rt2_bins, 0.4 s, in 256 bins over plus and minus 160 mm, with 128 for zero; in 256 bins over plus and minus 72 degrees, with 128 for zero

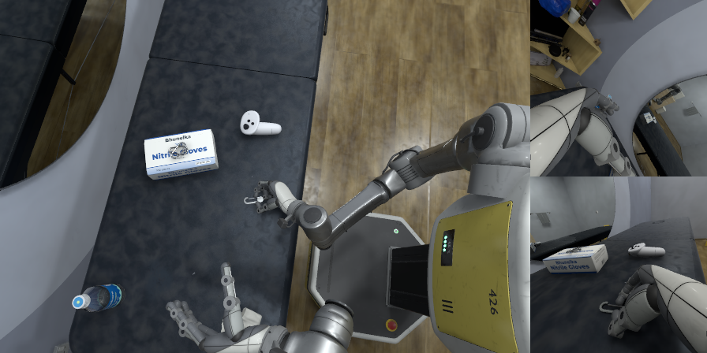R 529 -156 705, 68 18 -71, 26 -96 1, 3, tips 17 36 122, 19 63 124, 7 47 74, -11 44 66. L 576 98 1110, 65 -74 -19, -67 -66 34, 104, tips 9 10 133, 25 -112 135, 7 -113 135, -11 -113 131. Camera 464 40 1724, 5 -26 -96, -99 -15 -1

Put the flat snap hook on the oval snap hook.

0 129 128 142 128 128 128 255 128 128 128 128 128 128 128 128 127 128 129 127 128 128 128 128 128 128 0 128 128 128 128 128 128 128 128 128 128 128 128
